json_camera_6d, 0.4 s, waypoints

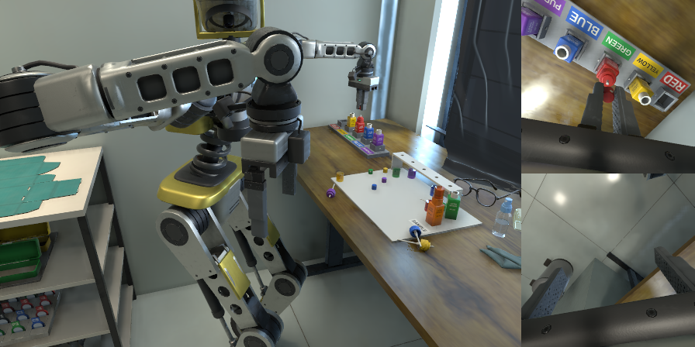R 22 46 546, 3 90 44, 38 -42 82, 110. L 392 -261 1482, 3 90 44, -54 -35 76, 13. Base. Camera 569, -3 -90 -44
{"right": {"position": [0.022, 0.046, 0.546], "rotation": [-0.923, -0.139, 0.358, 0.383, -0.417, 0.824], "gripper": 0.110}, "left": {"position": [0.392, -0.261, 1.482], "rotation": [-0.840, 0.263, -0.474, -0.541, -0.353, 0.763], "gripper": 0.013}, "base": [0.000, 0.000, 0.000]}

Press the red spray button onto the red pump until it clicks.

{"right": {"position": [0.021, 0.046, 0.546], "rotation": [-0.923, -0.139, 0.358, 0.383, -0.417, 0.824], "gripper": 0.110}, "left": {"position": [0.393, -0.238, 1.493], "rotation": [-0.827, 0.271, -0.493, -0.562, -0.347, 0.751], "gripper": 0.000}, "base": [0.000, 0.000, 0.000]}
